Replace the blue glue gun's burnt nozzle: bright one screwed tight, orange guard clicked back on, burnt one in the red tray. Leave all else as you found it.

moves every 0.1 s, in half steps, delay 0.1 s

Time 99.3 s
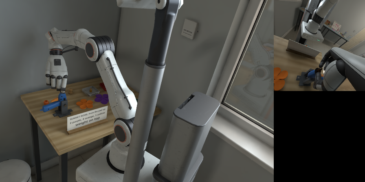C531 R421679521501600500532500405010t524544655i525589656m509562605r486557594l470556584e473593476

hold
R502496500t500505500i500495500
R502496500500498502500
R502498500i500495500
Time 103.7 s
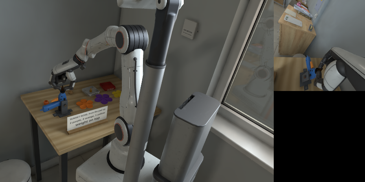C531 R422679522500600502401500487001t525550654i526581656m509564589r486560580l469560572e504569449

R498502498496402499500
R500502498496398499500
R500502498496398499500
R500502498496422497500
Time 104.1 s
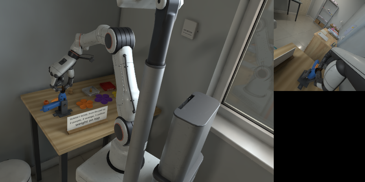C531 R421679522498600502437500422001t525550654i526581656m509564589r486560580l469560572e493578466

R500502500496466497500
hold
R502502500
hold
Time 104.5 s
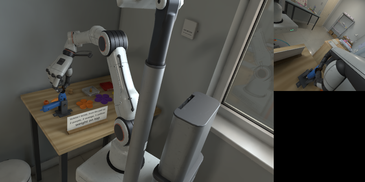C531 R421679521499600501459500409001t525550654i526581656m509564589r486560580l469560572e486583472

Rt500508497i501492496
Rt501500500i500499500
R502500500498504500500t500499500i500501500
R502498500t500498500i500501500
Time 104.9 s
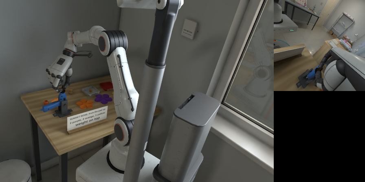C531 R421679521499600500459500409003t525549654i526582656m509564589r486560580l469560572e486584473

R502496500500526500500t500498500i500502500
R502496500500568500500t500497500i500502500
R504496501500596500500t500495500i499506500m500498506r500500504l501497503
R504496501500606502500t500497501i499506500m500497510r500498505l500498504
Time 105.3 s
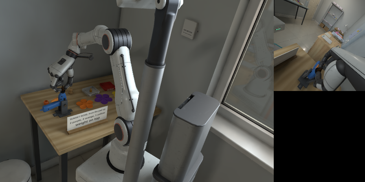C531 R421679522500600500438500421006t525547654i526584657m509564589r486560580l469560572e490580469

R502496500500604502500i499504500m500497511r500496506l501497508
R502494498502594502500i500501500m499500509r500498508l500499505
R502494498504588503500i500499500m499501506r500500506
R502494498504576503500m500500503r500501505l501500502
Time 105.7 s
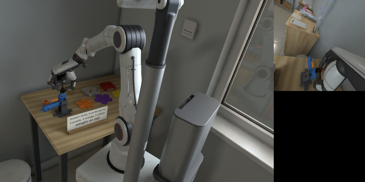C531 R422679522501600499401501486010t525544655i525590657m509561601r486557587l469556580e501571453

R502496498502568502500m500500502r500500503l501500502
R502496498502558502500r500500503l501500502
R500496498502550500500m500501502l500500502
R500496498502544500500m500501501r500500501l501500502
